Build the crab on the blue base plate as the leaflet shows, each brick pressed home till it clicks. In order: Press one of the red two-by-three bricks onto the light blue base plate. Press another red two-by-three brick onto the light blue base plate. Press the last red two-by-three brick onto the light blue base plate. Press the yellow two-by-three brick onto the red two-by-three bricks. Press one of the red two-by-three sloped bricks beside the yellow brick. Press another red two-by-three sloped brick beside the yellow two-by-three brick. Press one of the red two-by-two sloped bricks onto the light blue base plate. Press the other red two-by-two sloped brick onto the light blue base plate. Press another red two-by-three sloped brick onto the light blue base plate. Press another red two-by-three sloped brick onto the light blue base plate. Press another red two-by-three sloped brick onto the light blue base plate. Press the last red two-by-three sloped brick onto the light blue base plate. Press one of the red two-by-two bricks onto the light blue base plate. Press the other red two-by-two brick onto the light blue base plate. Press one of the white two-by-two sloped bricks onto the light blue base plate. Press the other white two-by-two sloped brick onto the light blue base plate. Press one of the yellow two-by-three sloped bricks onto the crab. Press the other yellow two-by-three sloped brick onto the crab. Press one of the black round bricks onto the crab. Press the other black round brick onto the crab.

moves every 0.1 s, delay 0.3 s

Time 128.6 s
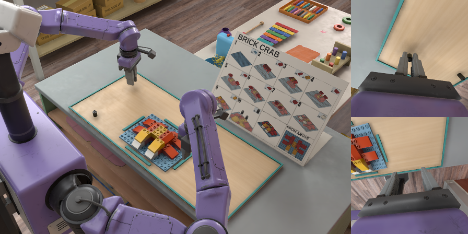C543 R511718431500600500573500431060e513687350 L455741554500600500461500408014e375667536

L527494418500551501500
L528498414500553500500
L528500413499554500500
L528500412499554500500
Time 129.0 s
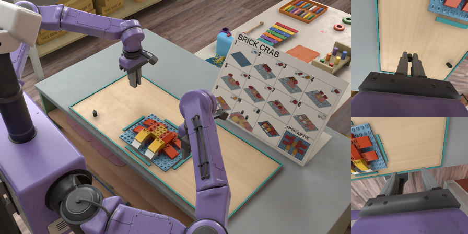C543 R511718431500600500573500431060e513687350 L461732535500600501428500431014e378660532

L527500414499553500500
L526501421499549500500
L522501430499543500500
L517500448499532499500
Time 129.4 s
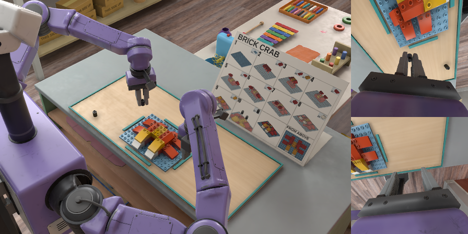C543 R511718431500600500573500431060e513687350 L469731508499600501402500482014e388658528

L511500465499521499500
L506500482499511499500
hold
hold
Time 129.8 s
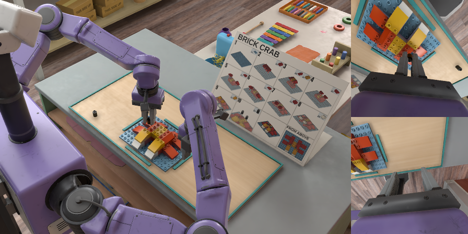C543 R511718431500600500573500431060e513687350 L475732486500600501404499527014e401657521

hold
hold
L500503499500501500500
L500507499
L500509499
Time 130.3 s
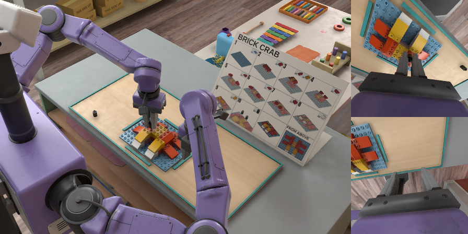C543 R511718431500600500573500431060e513687350 L476732483500600500406500533014e403657519

L500508499
L500507500
L499506500
L499506500
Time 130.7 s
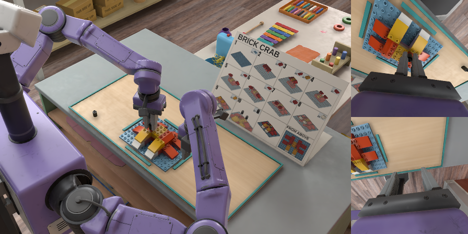C543 R511718431500600500573500431060e513687350 L476734483500600500406500534014e403658519

hold
hold
L499505500
hold
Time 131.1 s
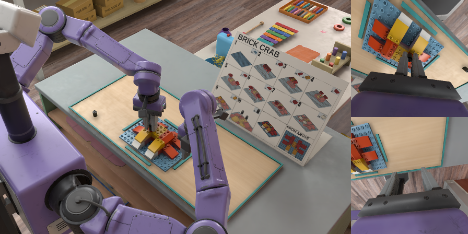C543 R511718431500600500573500431060e513687350 L476734483501600500406501534014e404658520

hold
L499502500
L499500500
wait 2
L499500501
L499501501
L500503501
L500505500
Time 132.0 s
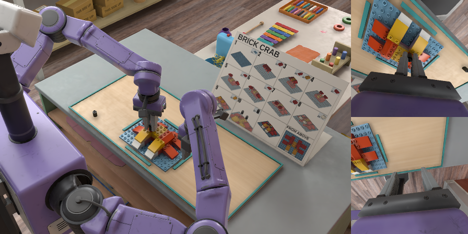C543 R511718431500600500573500431060e513687350 L476734483500600500406500534014e404658520

L500506500
L500506500
L500503500
L500501500
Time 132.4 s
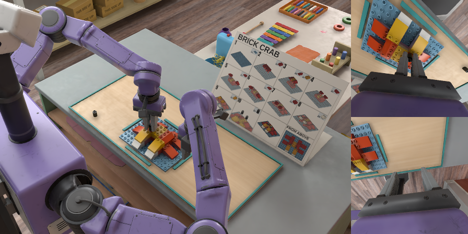C543 R511718431500600500573500431060e513687350 L476735483500600500406500534014e404659520

L500500500
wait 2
L500500500500500500510
L500500500500500500508
hold
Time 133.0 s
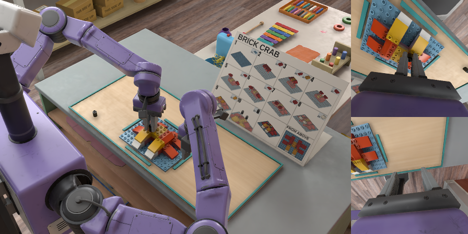C543 R511718431500600500573500431060e513687350 L476735483500600500406500534014e404659520

L500498500
L500496500
L500489500
L499484500
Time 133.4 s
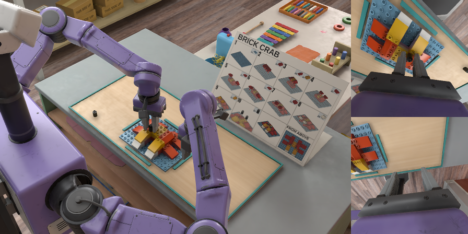C543 R511718431500600500573500431060e513687350 L476735483500600500406500534022e404659520

L496481502
L490483505
L477488512e476490508
L464493520
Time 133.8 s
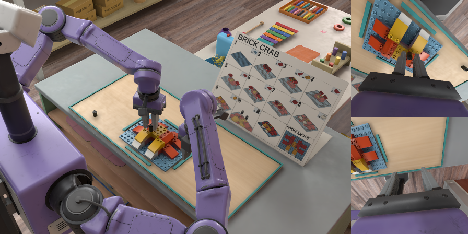C543 R511718431500600500573500431060e513687350 L476732483500600500406500534022e403658520

L449498528
L438499534500500500508
L432500537
L429501538500501501500
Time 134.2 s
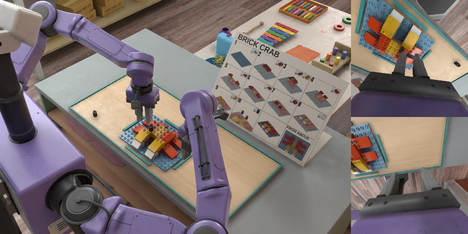C543 R511718431500600500573500431060e513687350 L469728487500600500406500534022e397655522

L428503538
L429507538
L434518535
L443528531
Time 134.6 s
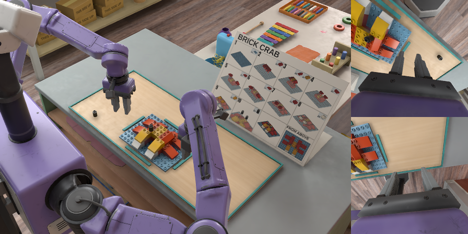C543 R511718431500600500573500431060e513687350 L449728499501600500406501534030e376656530

L457530522
L472526514
L485516507
hold
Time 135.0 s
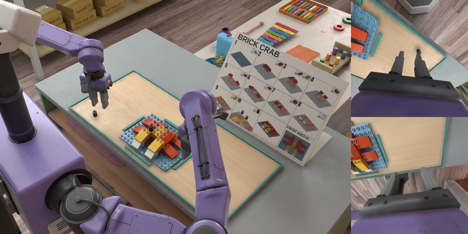C543 R511718431500600500573500431060e513687350 L429734510501600500406501535030e351664534

hold
hold
hold
L499505501
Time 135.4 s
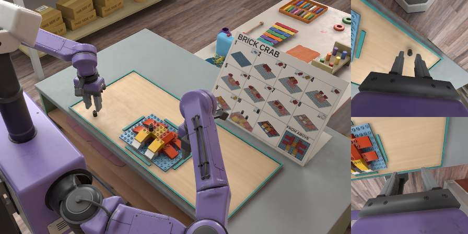C543 R511718431500600500573500431060e513687350 L424739513500600500406500535030e344670534

L499511501
L499516500500501500500
L500517500
L500515500
L500512500
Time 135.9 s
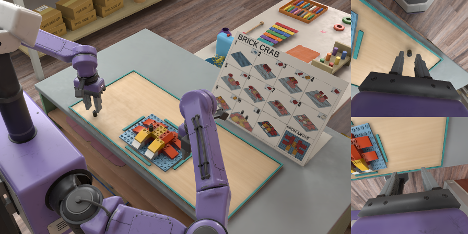C543 R511718431500600500573500431060e513687350 L424741513500600500406500535030e344670534

L500508500
L500505500
hold
hold
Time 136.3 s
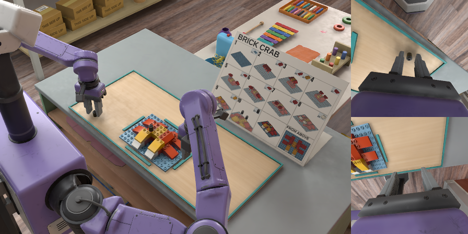C543 R511718431500600500573500431060e513687350 L423746513500600500407500536030e345672535

hold
L500500500500500500470
hold
hold
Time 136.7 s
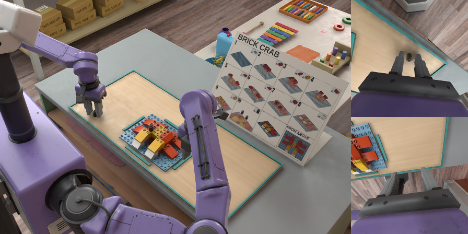C543 R511718431500600500573500431060e513687350 L424746513500600500407500536030e345672535

L500499500
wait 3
L504492498
L509483494
L522467487500499500500
L535454479
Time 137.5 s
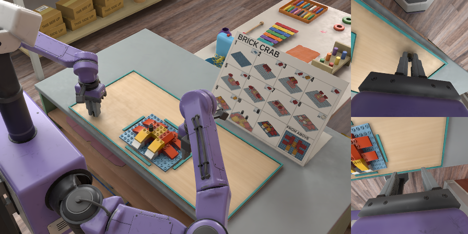C543 R511718431500600500573500431060e513687350 L424746513500600500407500536014e345672535

L549449471
L559452464
L565466460
L569481458
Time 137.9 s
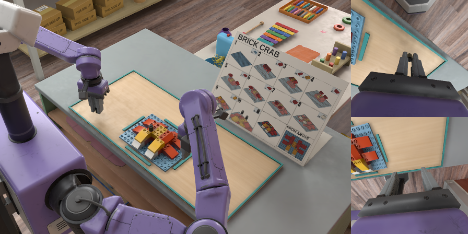C543 R511718431500600500573500431060e513687350 L428738510500600500406500535014e350666534

L570493457
L570499457499499499500
L569500457
L568502459
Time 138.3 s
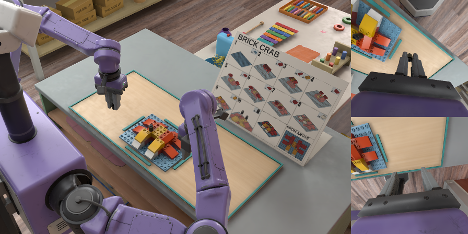C543 R511718431500600500573500431060e513687350 L447726499499600501406499535014e372655530

L563507462
L555514467
L541519476
L527519485
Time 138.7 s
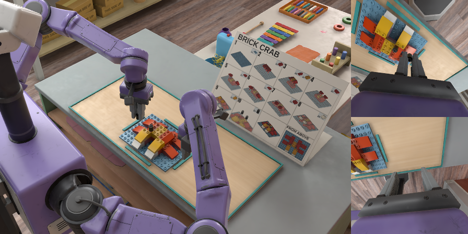C543 R511718431500600500573500431060e513687350 L469725485499600500406499534014e395653521

L515514493
hold
hold
hold
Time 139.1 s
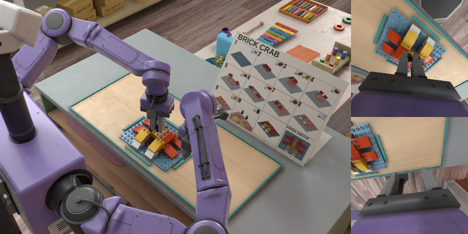C543 R511718431500600500573500431060e513687350 L483730475499600500406499534014e410657513

hold
L500504500
L500507500
L500509500
L500508500
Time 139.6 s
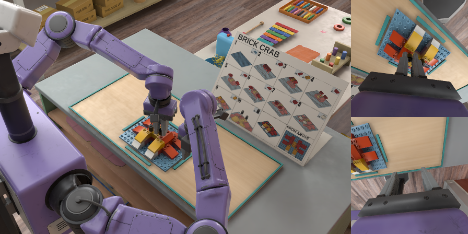C543 R511718431500600500573500431060e513687350 L485732475500600500406500534014e412658512

L500506500
L500505500
L500505500
L500505500
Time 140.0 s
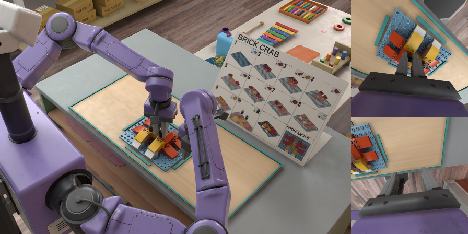C543 R511718431500600500573500431060e513687350 L485734475500600500406500534014e413659513

L500503500
L500501500
hold
hold
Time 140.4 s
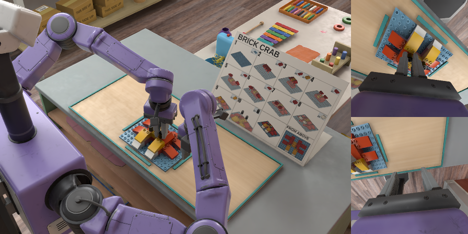C543 R511718431500600500573500431060e513687350 L485735475500600500406500534014e413660513

L500500500500500500510
L500499500500500500508
hold
hold
hold
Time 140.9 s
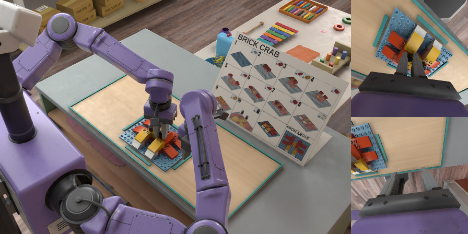C543 R511718431500600500573500431060e513687350 L485735475500600500406500534024e413660513

L500498500
L499494501
L499486501
L494474505
L487460512e478479503
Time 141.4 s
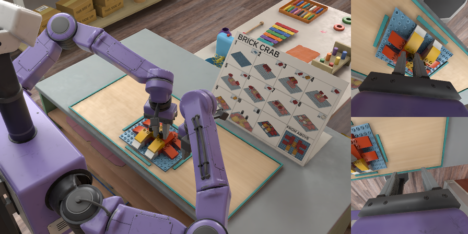C543 R511718431500600500573500431060e513687350 L485735475500600500406500534022e413660513

L474456523e464475510
L461461535e451478519
L450474545
L443487552
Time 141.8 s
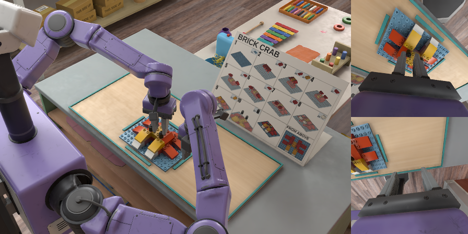C543 R511718431500600500573500431060e513687350 L484729476500600500406500534022e410657513

L439495556500499501538
L437499557
L440500554
L445501548
